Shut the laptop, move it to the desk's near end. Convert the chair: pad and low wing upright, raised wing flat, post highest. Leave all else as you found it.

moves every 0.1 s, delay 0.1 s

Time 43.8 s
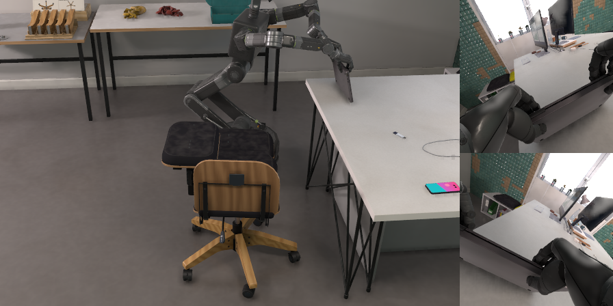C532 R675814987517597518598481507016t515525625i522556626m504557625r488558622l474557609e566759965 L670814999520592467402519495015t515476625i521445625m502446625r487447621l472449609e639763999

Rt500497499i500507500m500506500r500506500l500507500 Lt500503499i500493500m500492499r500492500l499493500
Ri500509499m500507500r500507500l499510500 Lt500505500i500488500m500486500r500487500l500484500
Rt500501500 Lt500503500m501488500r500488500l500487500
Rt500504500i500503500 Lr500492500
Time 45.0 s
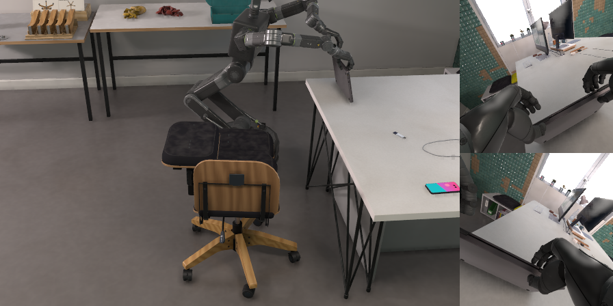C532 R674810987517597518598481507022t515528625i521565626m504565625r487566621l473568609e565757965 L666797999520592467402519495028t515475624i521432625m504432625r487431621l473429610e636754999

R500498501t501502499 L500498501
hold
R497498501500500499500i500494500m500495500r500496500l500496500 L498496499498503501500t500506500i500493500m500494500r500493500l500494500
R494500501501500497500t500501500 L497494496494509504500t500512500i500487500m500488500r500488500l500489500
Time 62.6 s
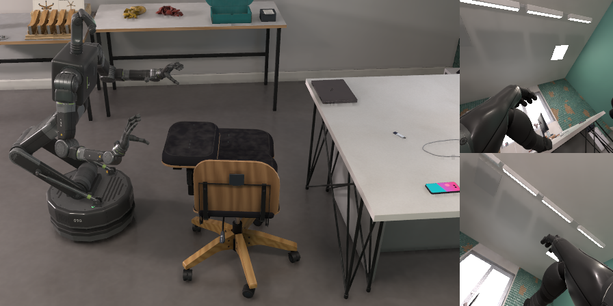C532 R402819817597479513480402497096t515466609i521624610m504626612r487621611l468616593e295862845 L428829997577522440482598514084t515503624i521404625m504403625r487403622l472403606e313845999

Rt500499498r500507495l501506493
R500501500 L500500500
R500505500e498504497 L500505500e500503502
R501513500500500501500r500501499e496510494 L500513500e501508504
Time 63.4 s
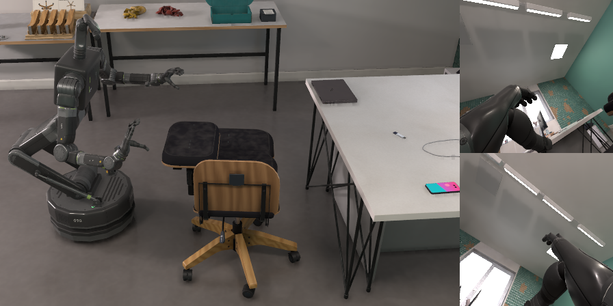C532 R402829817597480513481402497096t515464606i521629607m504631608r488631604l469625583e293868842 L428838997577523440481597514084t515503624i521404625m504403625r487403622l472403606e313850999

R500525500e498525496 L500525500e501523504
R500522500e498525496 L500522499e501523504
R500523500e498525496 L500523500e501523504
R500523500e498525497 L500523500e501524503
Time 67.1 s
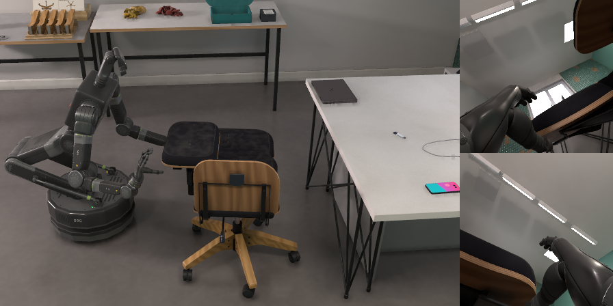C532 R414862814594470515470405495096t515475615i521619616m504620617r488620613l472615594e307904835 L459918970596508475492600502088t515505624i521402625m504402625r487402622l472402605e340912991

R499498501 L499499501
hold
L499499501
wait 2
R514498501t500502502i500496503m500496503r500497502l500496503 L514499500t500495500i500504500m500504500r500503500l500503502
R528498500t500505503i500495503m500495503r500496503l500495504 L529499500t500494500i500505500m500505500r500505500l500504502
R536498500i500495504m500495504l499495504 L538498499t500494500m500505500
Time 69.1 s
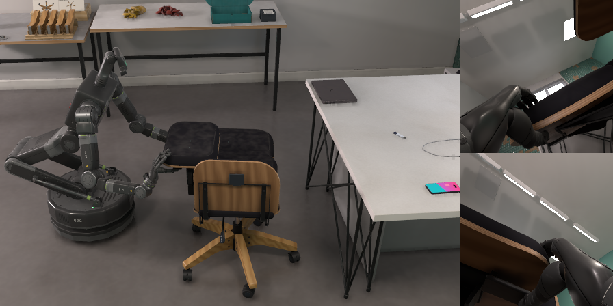C532 R432862813594470515470405495096t515486622i521608623m504598625r487600621l472603603e325903833 L477918969597508475492600502056t515489624i521419625m504419625r487422622l473417611e361905989

Rm500495500r500494500l500496502 Lt501476496i500512499m500506499r500504499
Rt500505501i500497501m500499500r500500501l500496502 Lt501478496
Rt500514503i500492502m500497500r500502500 Lt501477496i500514499m500508499l500503500
Rt500523504i500488503m500495500
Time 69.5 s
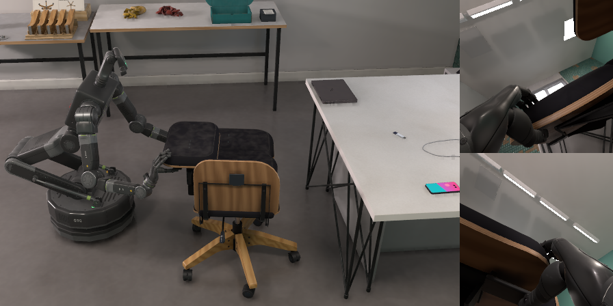C532 R432862813594470515470405495096t515487622i521607623m504597625r487596622l472598605e325903833 L477918969597508475492600502052t515486624i521419625m504419625r487421621l473421609e361905989

Rt500524504i500488503m500493500 Li499514498
Rt501527504i500485504m500485499r500499500l500498501
Ri500483503m500484499r500493500l500494503
Rt502520502
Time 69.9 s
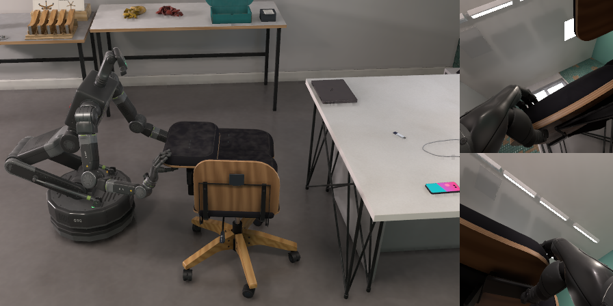C532 R432862813594469515470405495085t514498625i521602625m504593625r487596621l472597606e325903833 L477918969596508475492600502051t515487625i521420625m504420625r487422621l473423609e361905989

Rt502518502
Ri500489502
R502498501500500504500t502519502 L500494500502500500500
R506491500501500511500 L500485500506500500500
R510485500501500517500 L500473498511500500500
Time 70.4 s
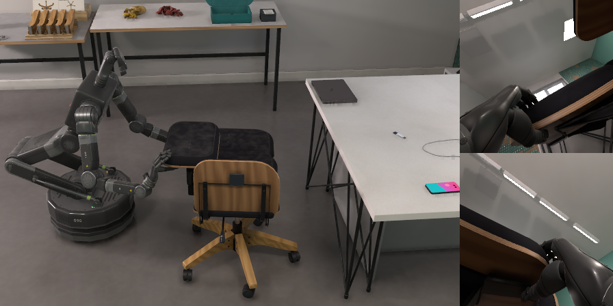C532 R432861813594470515471405495082t514498626i521598626m504592625r487590621l472592608e324903832 L477918969596508475492600503052t515487625i521420625m504420625r487422621l473423609e361905989

R512482500502500520500 L499460496515500498500t500473495i500510499m501503499
R513483501502501520500 L499452493518500498500i501507499m501501500r500502500
R514484500502501520500 L498449490519501498500
R515485500502501519500 L498450487519501499500
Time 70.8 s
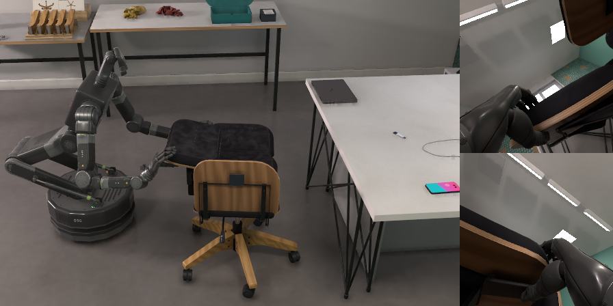C532 R436856813599493515494400493082t514498625i521598626m504591625r487590621l472592608e319898825 L477907968597512477492597521052t516490625i521423625m504423625r487425621l473423609e356907995

R516486500502500519500 L498452484519500498500
R517487500502500520500 L497454481519500498500
R518488500501500520500 L498455478519500498500
R519489500501501519500t504520502i499491502m500490500 L497457475519501498500
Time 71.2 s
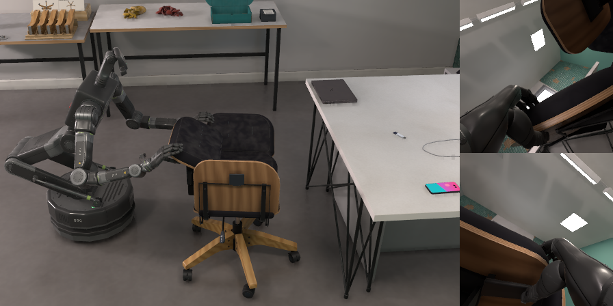C532 R441852813598514515516402491082t514497625i521597626m504591625r487590621l472592608e317887813 L477893963597517480493590543052t515490624i522424625m505423625r487425621l473423609e355906999

R519491500501501518500 L497459473519500498500
R520492501502501518500 L497462470519500499500
R520493501502501518500 L497464468518500499500t501472495
R520495501502501517500 L497468468517501499500
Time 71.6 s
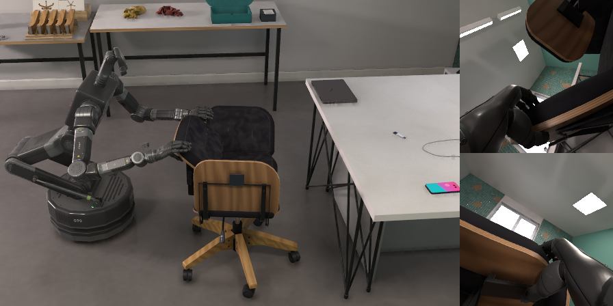C532 R450849812589543515544411490083t514497625i521598626m504590626r487590621l472592608e321868799 L477877952597520486495574567052t515490624i522424625m505423625r487425621l473423609e363898999

R518496500501501515500 L497473469516501499500
R516498499501501513500 L497476471515500499500t502472495
R517499498501502514500t505520502e524480499 L497477468515500499500
R520500498502502516500e531493504 L496477463516500499500m499503499
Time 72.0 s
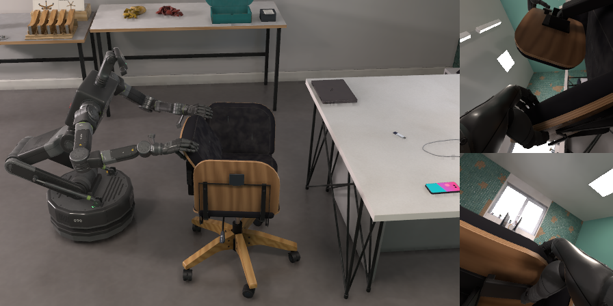C532 R456848812577562515564424488083t514496625i521598626m504590626r487590621l472592608e327847793 L476868941597522490496556583052t515490624i522424625m505422625r487424621l473423609e375885999

R522501499502501517500e537501508 L497479459518500499500
R522502499501500517500 L497481457519500499500
R515502500501500511500 L497485457518500499500i498506500
R508501500501501504500t506520502i498491501m499491499 L497487459517500499500
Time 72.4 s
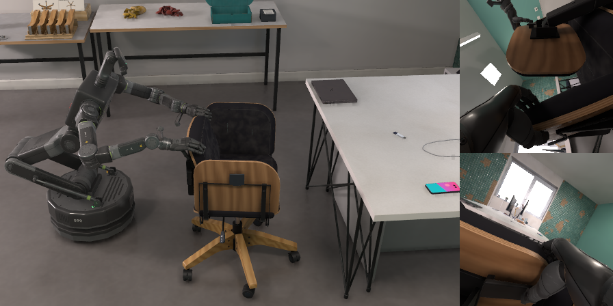C532 R462849812562577516578439487083t514496625i521598626m505590626r487590621l472592608e339844794 L475863928597522495496538593052t515490624i522424625m504422625r488423621l473423609e389870999

L497490465514500499500r500504499
L498492472511500499500i499507499
L498493482
L499493491501499499500t503473496
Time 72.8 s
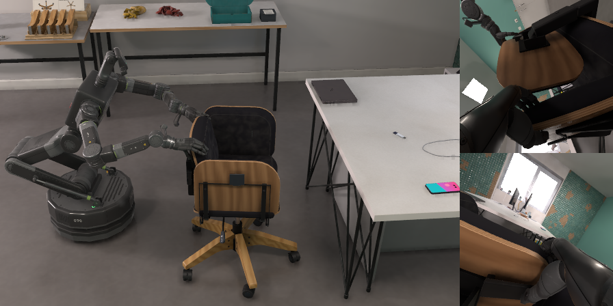C532 R465850811555582516584447487083t514496625i521597626m505590626r487590621l472592608e342844796 L474861913598522500497513599052t515489624i522423625m504421625r488422621l473423609e399859999

R500499501
L499494497
Li499506499
Rt504512502i499495501m499494499 L499497498t501483498i499503499m500501500r500502500
R499499501t501502500i500499500m500499500 L499497500t500497500i500501500m500501500r500501500
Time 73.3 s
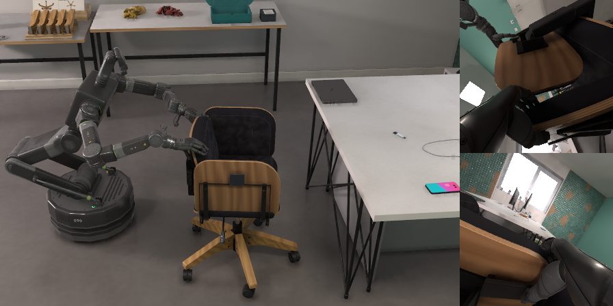C532 R465850811555582516584447487083t514496625i521597626m504591627r487590621l472592608e342844796 L474860911598521502496511599052t517490625i522424625m504422625r488423621l473423609e400858999

R498499501500501495500t500499500i500501500m500501500r500501500l500501500 L500497502t500501500i500499500m500499500r500499500l500499500
R498498501t501500500i500501500m500501500r500502500l500502499 L500497503t499501500i500498500m500498500r500498500l500498500
R498497501500501495500t500503501i500500501m499500500r500503500l500502499 L500499505t498501500i500497500m500497500r500497500l500497500
R498496501500501495500t500505502i500498501m499500500r500503500l500503499 L500500506499500501500t499501500i500497500m500496500r500497500l500497500
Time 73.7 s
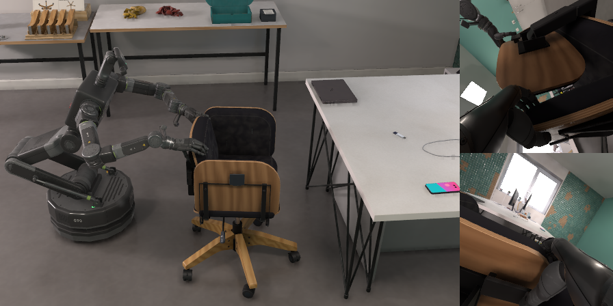C532 R464850811556581516583445487096t514488623i521603625m505595627r487591621l473592608e341844795 L474859911598521501497512599055t518493625i522423625m504422625r488422621l473422609e399859999

R497496501500501495500t500500499i500502499m500508499r500510500l500507497 L500500507498500501500t499505499i500490500m500492500r500491500l500490500
R497495501500500496500t501495496i500507496m500517495r500519497l500514493 L500500507i500490500m500492500r500490500l500490500
R495486501500500496500t501495496i500508495m500517495l499516491 L493500507t499502500i499492500r500492500e498501506
R493467502t501495496i500508494m500508497 L476498505e495503509
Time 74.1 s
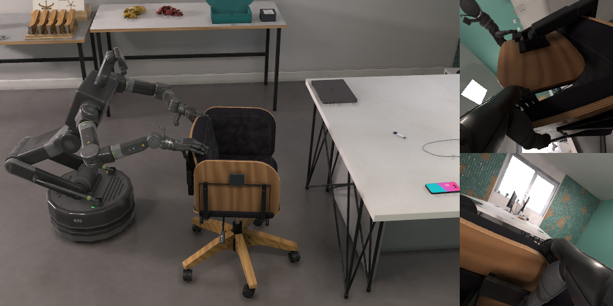C532 R464850811559579516581443486096t515483621i521607624m504604625r487602621l473598606e340844795 L474860913598522500497514599068t516497624i522414625m504414625r488414621l473412609e398859999

R491448502t500499499i500505496l499505496 L459498505l500498499e492507513
R490438503t500502502i500500499r500501500 L448500507t500499500e489511515
R493444508498498500500t502503503i500498502 L451507515500502499500e485512523
R500458520493495502500 L461516528502506499500e476509538
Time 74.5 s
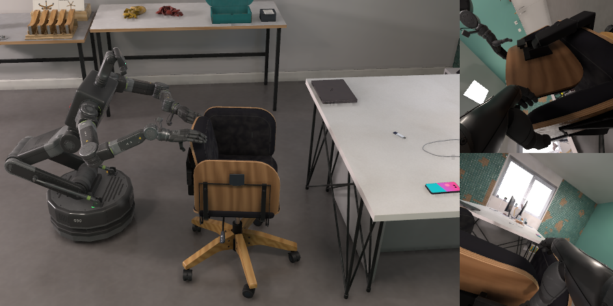C532 R461834811561578516579441486096t515480618i521613619m504612622r487612619l472609599e340840794 L461860915598521500497514599070t515496624i521411625m504411625r488410621l473409608e396861999

R507475534488492503500t499501501i500498501 L472525541503509498500e466504551
R512486545485490504500t498501500l500500501 L478529549503510498500
R514491549484489504500 L479530550503511498500
R515493549483488504500 L480530550503511499500
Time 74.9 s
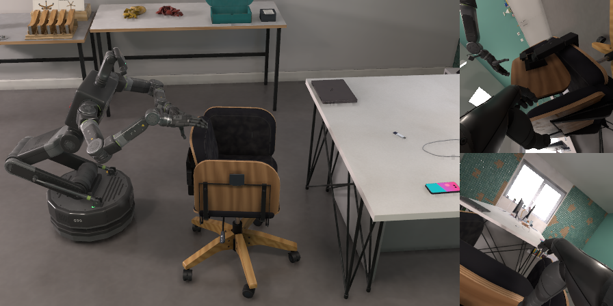C532 R463823822557581511582443501096t516482620i521611622m504612622r487612619l472610598e350837798 L449868928598519491507511599070t515496624i521411625m504411625r488410621l473408608e384863999

R515494549482488504500 L480530550504512499500
R515493549483488504500 L480530549503511498500
R515493549483488504500e535484526 L480529549503511498500
R514494548483488504500e534482528 L480530549504511498500
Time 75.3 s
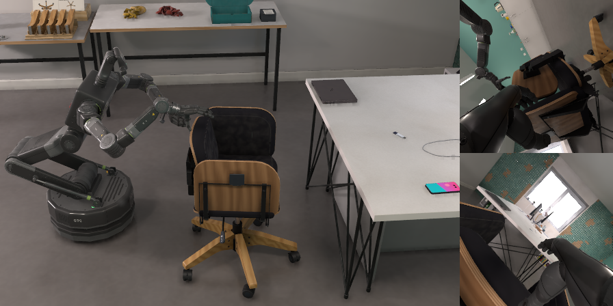C532 R469821840551586500583451526096t515483620i521611621m504612622r487612619l472609599e365834806 L441879946596518477522507597070t515496624i521411625m504411625r488410621l473408608e364862999

R514494548483489504500e532481530 L481529549504511498500
R514495548484489504500 L481530548503511498500
R515494549484488504500 L483526543503509498500
R514494549483488504500 L489515528502506499500
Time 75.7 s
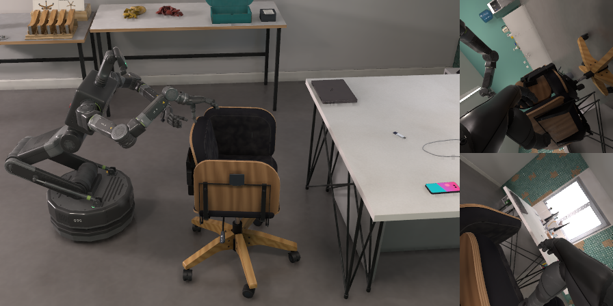C532 R475819858547588488580464549096t515483620i521611621m504612622r487612619l472609599e377827817 L433891964591517463537502593070t515496624i521411625m504411625r488410621l473408608e344864999

R512494544484490503500 L496505511
R507496526490494502500
hold
R499499499
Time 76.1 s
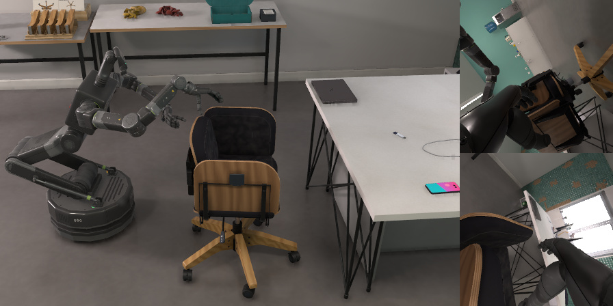C532 R480818874545586477573479565096t515483620i521611621m504612622r487612619l472609599e387820831 L431896971589517459542500591070t515496624i521411625m504411625r488410621l473408608e339863999

hold
hold
hold
R499499499
R499499498
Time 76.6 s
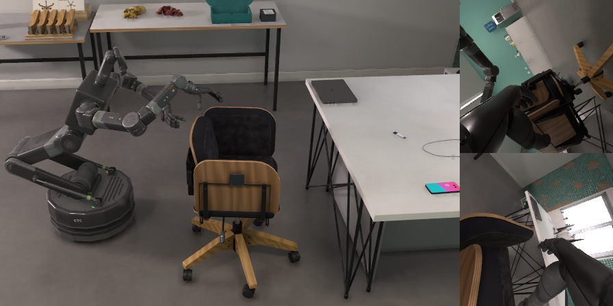C532 R480818874545586477573480565096t515483620i521611621m504612622r487612619l472609599e387820831 L431895971590517459542500591070t515496624i521411625m504411625r488410621l473408608e339863999

hold
hold
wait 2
B500497501
B499493503
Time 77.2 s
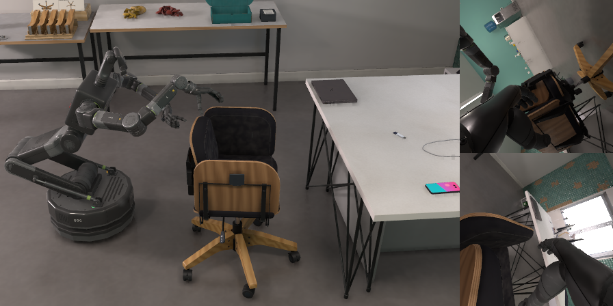C532 R480818874545586477573479565096t515483620i521611621m504612622r487612619l472609599e387820831 L431895971590517459542500591070t515496624i521411625m504411625r488410621l473408608e339863999

B498487506
L499498498 B498482508
B497477510
B497473512
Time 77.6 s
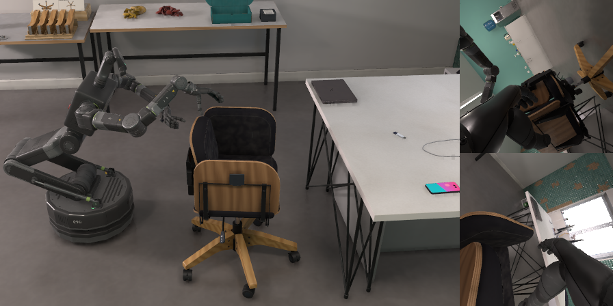C532 R479818873545586477572480566096t515483620i521611621m504612622r487612619l472609599e387820828 L429895969590517460540500592070t515496624i521411625m504411625r488410621l473408608e336863999

B496469514
B496464516
B495459517
B495454520
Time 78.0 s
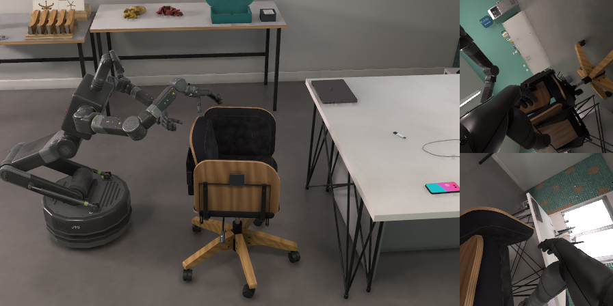C532 R479818868546586479570480569096t515483620i521611621m504612622r487612619l472609599e389820819 L425895962592517464537500593070t515496624i521411625m504411625r488410621l473408608e329864999

B495451522
B494448523
R499499500 B494444524
B493440526
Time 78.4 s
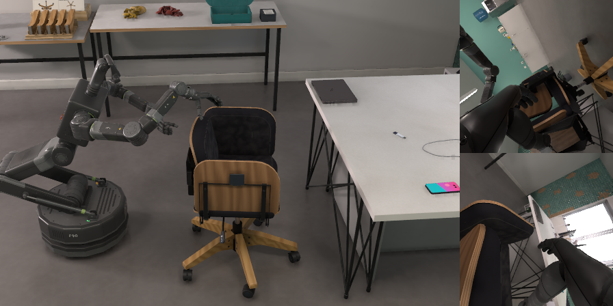C532 R479818859547586482566479573096t515483620i521611621m504612622r487612619l472609599e392820806 L420895950594517469531500595070t515496624i521411625m504411625r488410621l473408608e319863999

B493436528
B493434529
B493431530
B493430531
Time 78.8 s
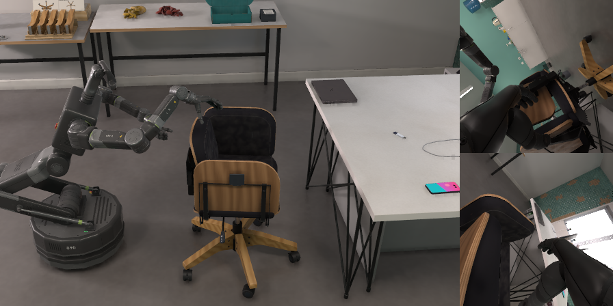C532 R480818849548586486560479578096t515483620i521611621m504612622r487612619l472609599e397820789 L413895935596517477524500597070t515496624i521411625m504411625r488410621l473408608e307863999

B493427532
B493426533
B492424533
B492422534
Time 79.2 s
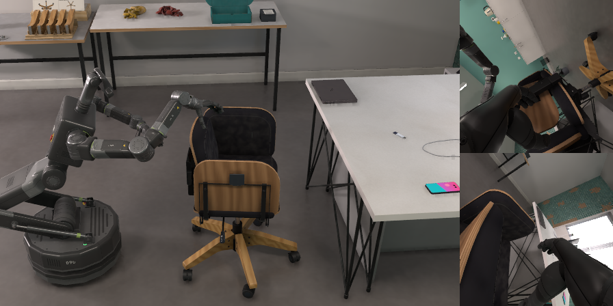C532 R482818837549586490552479583096t515483620i521611621m504612622r487612619l472609599e404820770 L408895917597517486515500599070t515496624i521411625m504411625r488410621l473408608e296864975

B492421535
B492421535
B492421535
B492421534
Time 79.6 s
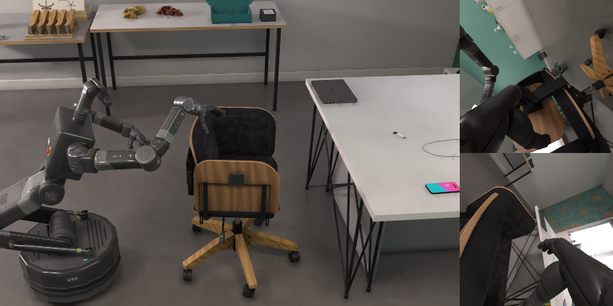C532 R484818826550586495545479587096t515483620i521611621m504612622r487612619l472609599e414820750 L404895899598517494506500600070t515496624i521411625m504411625r488410621l473408608e286864943

B493421534
B492421535
B492422534
B492424533
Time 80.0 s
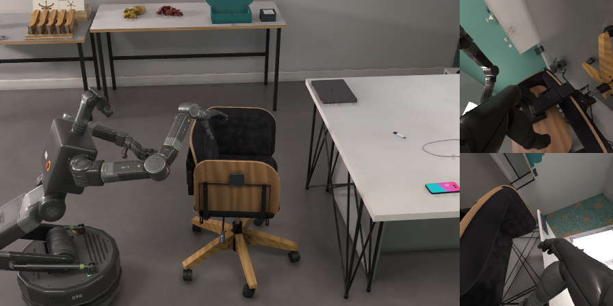C532 R489818813550586500535479591096t515483620i521611621m504612622r487612619l472609599e427820731 L401895876598517505495500600070t515496624i521411625m504411625r488410621l473408608e280864911

B493425533
B493428532
B493430531
B493433529
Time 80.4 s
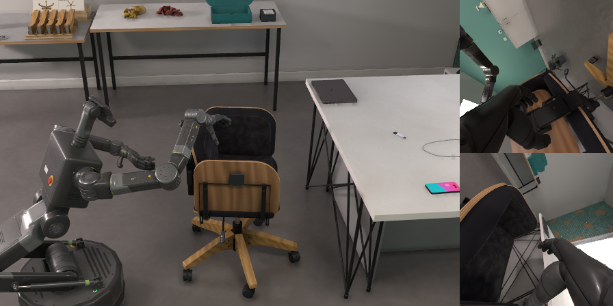C532 R494818802550586505526479594096t515483620i521611621m504612622r487612619l472609599e440820715 L401895856597517514485500599070t515496624i521411625m504411625r488410621l473408608e277864879

B493435529
B493438527
B494441526
B494445524
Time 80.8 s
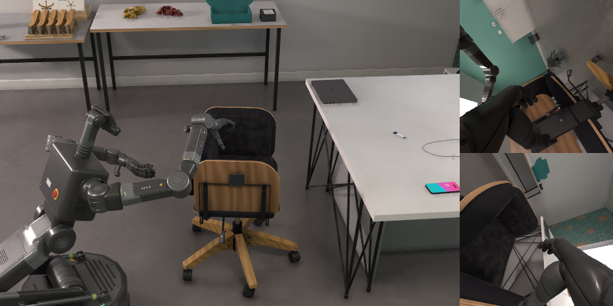C532 R500818792549586509518479596096t515483620i521611621m504612622r487612619l472609599e453820701 L402895839596517522477500597070t515496624i521411625m504411625r488410621l473408608e276864852

B495448523
B495453521
B495456520
B495461517
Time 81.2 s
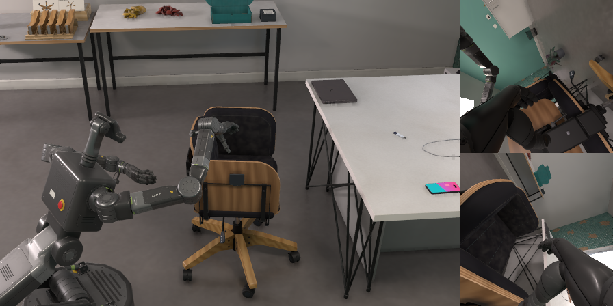C532 R505818785549586512512479597096t515483620i521611621m504612622r487612619l472609599e464820691 L404895825594517529471500596070t515496624i521411625m504411625r488410621l473408608e278864830

B496465515
B497470513
B497475511
B497479509
